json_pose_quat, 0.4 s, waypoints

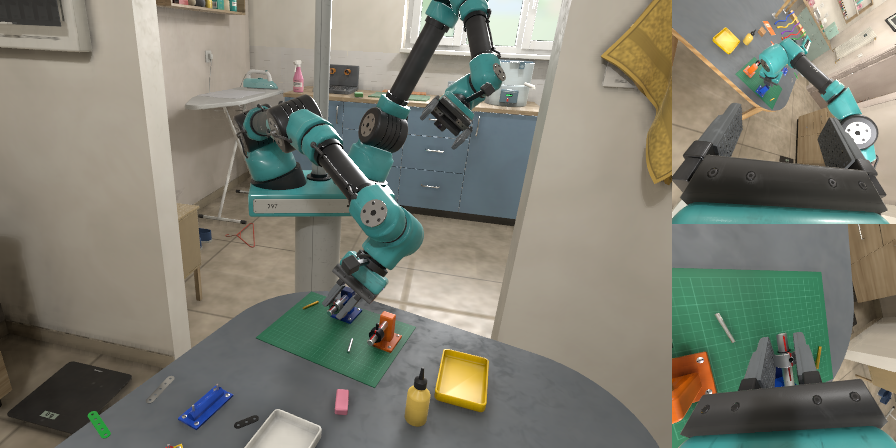R 780 -31 52, 14 -62 -77, -51 -72 48, 25. L 468 253 345, 78 -54 -33, -26 -75 61, 94. Camera 1518 -137 536, -91 12 -39, 12 99 4
{"right": {"position": [0.780, -0.031, 0.052], "rotation": [0.299, 0.913, -0.230, 0.155], "gripper": 0.025}, "left": {"position": [0.468, 0.253, 0.345], "rotation": [0.353, 0.813, 0.039, 0.461], "gripper": 0.094}}

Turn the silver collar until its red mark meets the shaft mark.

{"right": {"position": [0.781, -0.031, 0.051], "rotation": [0.359, 0.900, -0.210, 0.132], "gripper": 0.000}}
